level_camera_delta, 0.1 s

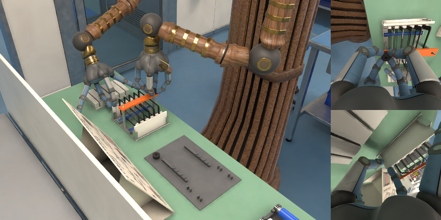R -229 862 1150, 41 76 -51, 48 -65 -58, 20, tips 0 -20 179, 146 0 157, 0 20 179, -146 0 157. L -53 799 1158, 0 100 0, -16 0 -99, 21, tips 0 21 177, 21 0 177, -1 -20 177, -20 1 177. Base. Camera 928, 0 62 79, 100 0 0

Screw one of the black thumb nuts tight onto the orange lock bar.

R500504500501500501485t500500500i499500500m496492496r500500500 L500499500500526500485t500485492i478503487m503521488r518498489 B500500500
